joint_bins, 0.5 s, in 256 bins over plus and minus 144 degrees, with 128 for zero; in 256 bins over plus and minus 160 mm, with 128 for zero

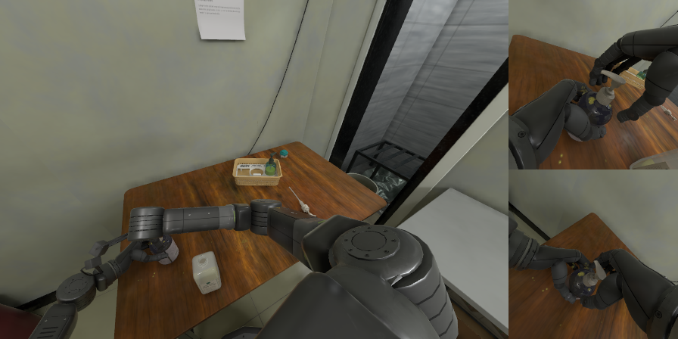R joints 51 15 -62 99 17 -94 65, 500 -22 132, 0 0 -100, 100 -8 0, 63, tips 15 8 125, 21 86 125, 4 85 126, -13 86 121, -27 88 109. L joints 36 20 -47 67 107 -42 -5, 500 -26 75, -34 -84 -42, -93 37 0, 62, tips 15 -8 124, 21 -84 125, 4 -86 125, -13 -88 122, -28 -83 110. Torso joints 320. Base. Head -42 38. Camera 68 -56 673, 57 -53 -63, -67 -74 2

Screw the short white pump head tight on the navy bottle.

133 137 126 123 161 153 78 168 128 128 128 128 128 128 128 128 128 128 128 128 128 126 128 128 128 128 128 128 128 128 126 128 128 128 128 128 128 128 128 128 128 128 128 128 128 128 128 128 128 128 128 128
